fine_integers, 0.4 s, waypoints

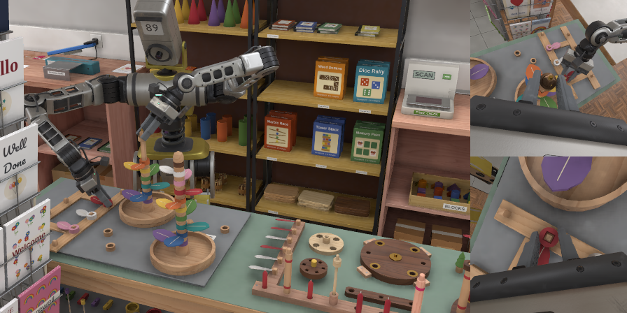R 432 -174 898, -13 47 -87, 96 28 1, 30. L 467 -30 1155, 38 -61 -69, -85 -53 0, 26. Base. Camera 2018 258 1800, -91 0 -42, 0 100 0
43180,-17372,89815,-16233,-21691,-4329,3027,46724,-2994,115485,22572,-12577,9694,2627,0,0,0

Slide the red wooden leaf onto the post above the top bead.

43190,-17397,92755,-16252,-20915,-4943,2075,46743,-2986,110085,22572,-12579,9688,0,-12,-1,0
